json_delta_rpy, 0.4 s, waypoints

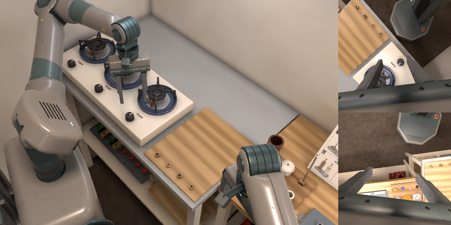R 432 -261 274, 0 0 -100, 0 100 0, 128. L 371 293 207, -6 -17 -98, -96 29 0, 70. Base. Camera 108 -522 1135, 28 58 -77, 90 -44 0

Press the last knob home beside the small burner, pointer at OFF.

{"done": true}
